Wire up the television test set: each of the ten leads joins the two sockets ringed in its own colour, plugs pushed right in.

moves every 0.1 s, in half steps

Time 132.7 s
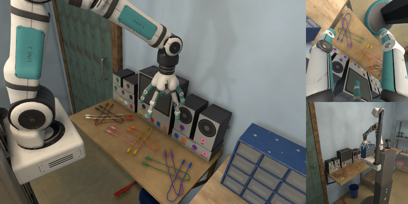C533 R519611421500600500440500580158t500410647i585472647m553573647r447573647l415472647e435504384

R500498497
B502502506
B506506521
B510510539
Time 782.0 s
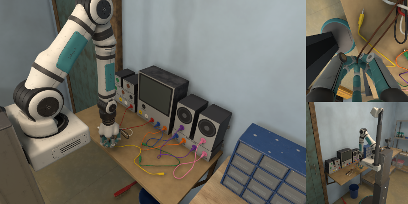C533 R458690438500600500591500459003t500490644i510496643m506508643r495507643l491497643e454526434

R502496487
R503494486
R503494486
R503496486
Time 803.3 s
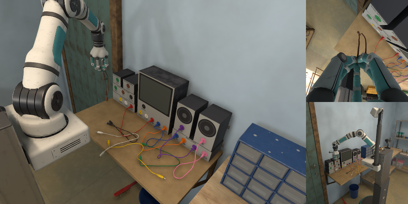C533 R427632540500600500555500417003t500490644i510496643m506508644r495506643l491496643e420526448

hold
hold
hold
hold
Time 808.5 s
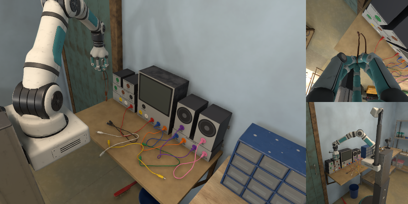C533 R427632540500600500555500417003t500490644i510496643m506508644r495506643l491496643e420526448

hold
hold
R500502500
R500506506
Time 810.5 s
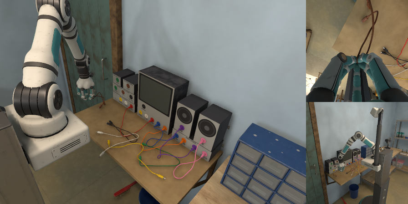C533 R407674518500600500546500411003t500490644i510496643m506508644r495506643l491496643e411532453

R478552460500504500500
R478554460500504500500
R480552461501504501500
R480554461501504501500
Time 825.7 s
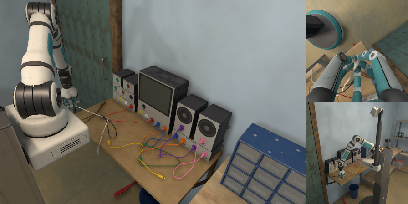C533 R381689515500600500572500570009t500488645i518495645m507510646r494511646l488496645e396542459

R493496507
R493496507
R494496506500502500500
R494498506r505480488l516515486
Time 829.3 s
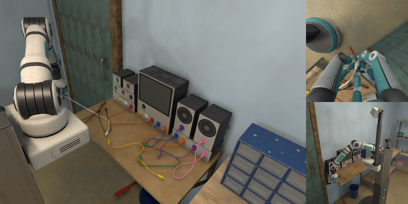C533 R356687536500600499572500569007t500488645i518495645m507510646r494509645l490498644e385557463

R454494525501500501500
R454494522m487479483r510486488l516505489
R457494522
R457494522
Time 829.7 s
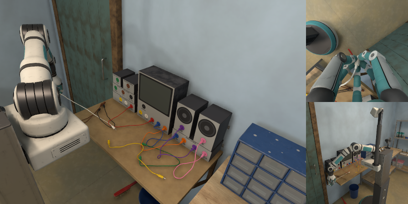C533 R346686542500600500572500569007t500488645i518495646m507509646r495509645l490498644e381564465

R464494518
R473496512r510485488l516506488
R484496507
R493496501
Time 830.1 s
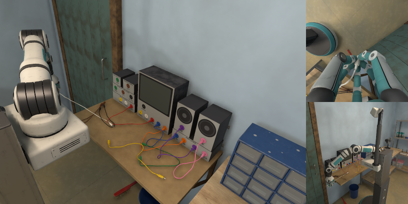C533 R341685545500600500572500569007t500488645i518495646m507509646r495509645l490499644e378570465

hold
R500498497i490503495l516507488
R500498497
hold
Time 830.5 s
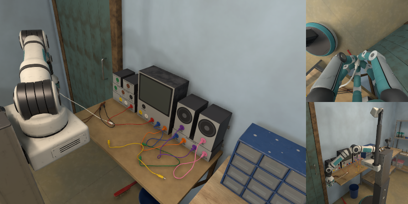C533 R340685545500600500572500569007t500488645i518494646m508509646r495509645l490499644e378570465

Rt500514492m486480484l516508488
hold
hold
hold
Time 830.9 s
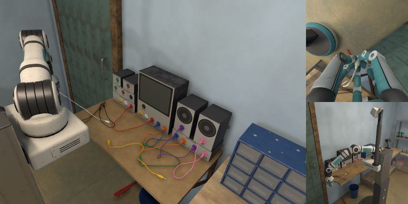C533 R340685545500600500572500569007t500488645i518494646m508509646r495509645l490499644e378570465

hold
Rm486481484l516509487
hold
R500494497
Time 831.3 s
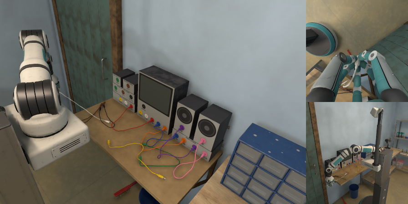C533 R340685545500600500572500569007t500488645i518494646m508509646r495509645l490499644e378570465

R503488497
R511468497
R521442499l516510487
R530420499
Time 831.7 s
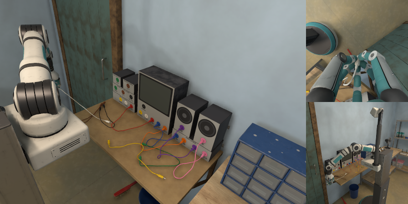C533 R343676545500600500572500569007t500488645i518494646m508509646r495509645l490499644e380564464

R537406498501500499500m485481484l516502490
R541398497
R543396492500500500500t500515491i490504495m484480483r510484487l517503489
R545400490500504500500l517505488
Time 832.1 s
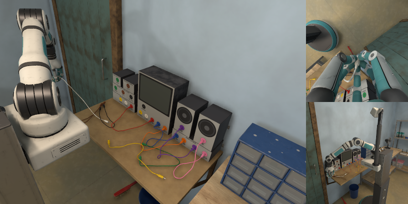C533 R353654545500600501573499569007t500488645i518495646m507509646r495508645l490498644e386548459

R548402487500510500500t500517489i487504493m483479481r512482485l519507486
R551404481501520501500t500519487i485505491m482477478r513480482l522508483
R556408480501530501500i484505491m481476477r514479481l523508482
R557412478500538500500t500514491i491503495m485482484r510485488l516506488
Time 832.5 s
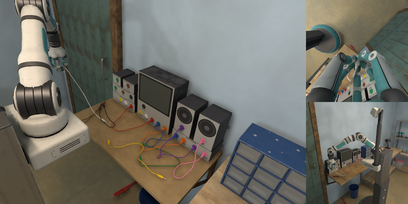C533 R364634542499600503584500555006t500488645i517495645m507509646r495508645l491498644e393533451

R557418478500546500500t499515490i489503494m484480482r511484486l518507486
R556424477501550501500t499517488i487504492m482478479r512481483l520508484
R558430477501550501500t499516490i488504494m483479481r511483485l519508486
R560434479501552501500t499513492i491503496m485483485r509486489l515507489
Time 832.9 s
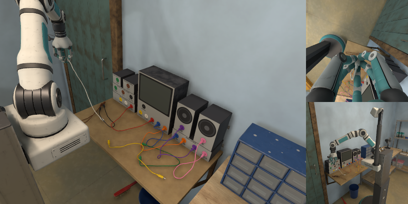C533 R377618537499600504598501519007t500488645i517495646m507509646r495509645l491499644e401522442

R560438479501554501500t499513492
R561440477501554501500t499514491i490503494m484481483r510484487l517508487
R563442476503554503500t499516490i487504493m482479481r511482485l519509485
R566444476503554503500t499518488i485505491m481477478r513480482l522509482
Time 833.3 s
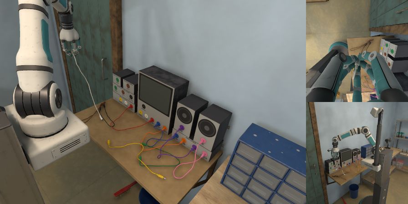C533 R391605533498600507597503477007t500488645i517495646m507509646r495509645l491499644e407515433

R568446476503554503500i476508482m483477479r514479481l523505483
R570448477504552501500
R574448476504550501500
R578446475504548501500
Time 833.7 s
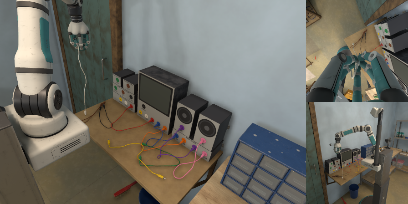C533 R407594529499599510581507441006t500488645i516495644m507509646r495508644l491498644e412510423

R583446473504544501500
R585448473506536503500
R587450472506526500500
R580454473506516497500t500516490i480506486m484479482r512482484l520505485
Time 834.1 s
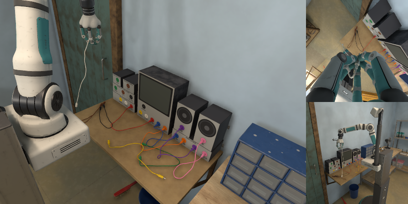C533 R426583524501599515564511424006t500488645i516495644m507509646r495508644l491498644e417506414

R565462479506506497500t500512493i485505491m487483487r509486489l515504490
R544472485
R524484491
R511492495501500499500i485505490
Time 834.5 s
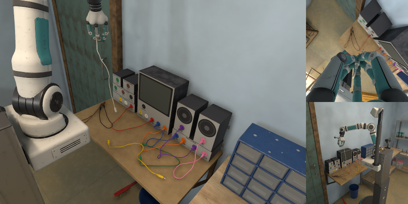C533 R435578521502599517563512423007t500487645i516495645m507509646r495508645l491498644e418505411

hold
hold
hold
hold
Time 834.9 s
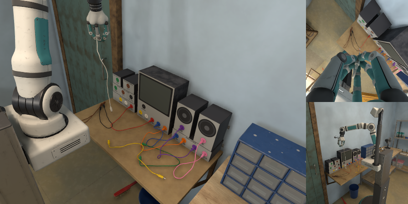C533 R435578521502598517563512423007t500487645i516495645m507509646r495508645l491498644e418505410

hold
hold
hold
hold
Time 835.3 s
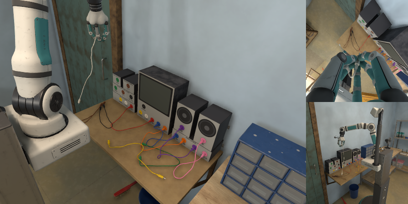C533 R435578521503598517563512423007t500487645i516495645m507509646r495508645l491498644e418505410

hold
hold
hold
hold
